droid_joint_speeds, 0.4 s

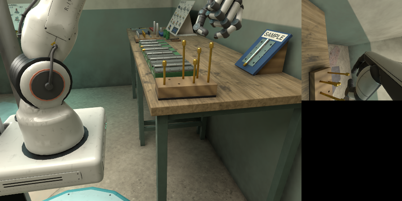R joints -29 24 76 -98 144 15, 521 102 1007, -52 -30 -80, 50 -87 0, 12, tips 24 43 154, 24 91 157, 9 62 105, -14 57 94, -31 55 85. Torso joints 361. Base. Camera 248 -527 1118, 13 89 -43, 99 -16 -2

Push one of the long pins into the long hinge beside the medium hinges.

[0.03, 0.01, 0.00, -0.01, 0.00, -0.05, 0.92, 0.000, 0.000, 0.000, 0.000, 0.000, 0.000, 0.000, 0.000, 0.000, 0.000, 0.000, 0.000, 0.000, 0.000, 0.000, 0.000, 0.000, 0.000, 0.000]
